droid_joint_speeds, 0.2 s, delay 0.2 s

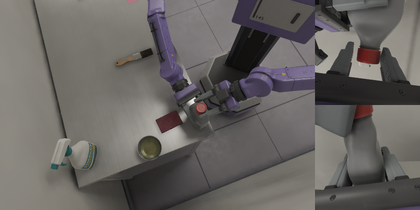R joints 105 59 58 101 41 -22 60, 617 -135 83, 56 81 -17, 83 -56 0, 51. L joints 114 14 73 85 -88 -31 43, 612 -141 166, 55 -66 -51, 77 64 0, 50. Torso joints 686. Camera 860 -130 927, -25 -20 -95, -41 91 -8

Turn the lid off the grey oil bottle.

[0.00, 0.01, 0.00, 0.00, 0.00, -0.01, 0.00, 0.56, -0.58, -0.49, 0.92, -1.27, 1.56, -1.68, -1.91, 0.47, 0.000]
